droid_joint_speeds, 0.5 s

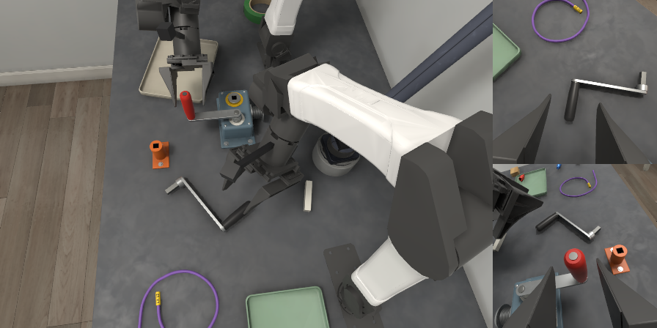R joints 2 -10 135 41 37 107, 309 -130 955, 11 80 -59, 99 -14 0, 55. L joints 73 11 106 76 120 -78, 254 85 932, 42 33 -84, 47 -88 -12, 60. Camera 289 248 1451, -12 -39 -91, -98 22 3

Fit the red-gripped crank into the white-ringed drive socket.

[-0.50, 0.09, -0.26, 0.71, -0.09, -0.70, 0.26, 0.00, 0.00, 0.00, 0.00, 0.00, 0.00, 0.20]
